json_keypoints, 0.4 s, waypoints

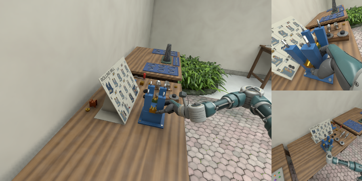R 517 -441 867, 83 0 -56, 0 -100 -1, 35, tips 15 23 124, 24 73 125, 7 73 125, -10 42 56, -22 42 51. Base. Camera 524 258 1362, 16 -86 -49, -97 -23 8
{"arm": {"points": [417.6, -441.1, 934.0, 517.3, -413.2, 867.4, 517.4, -467.9, 867.1], "thumb": [15.5, 22.9, 124.2], "index": [24.2, 72.7, 125.3], "middle": [6.5, 72.7, 125.1], "ring": [-9.9, 42.3, 56.4], "little": [-22.1, 41.6, 51.3]}, "base": [0.0, 0.0, 0.000]}

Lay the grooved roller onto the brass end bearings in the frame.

{"arm": {"points": [385.9, -438.1, 963.6, 485.8, -401.8, 897.4, 485.9, -473.4, 897.0], "thumb": [15.5, 13.8, 124.2], "index": [24.1, 80.7, 125.3], "middle": [6.5, 80.7, 125.1], "ring": [-9.8, 39.2, 63.1], "little": [-21.1, 39.5, 57.9]}, "base": [0.0, -0.6, -0.001]}
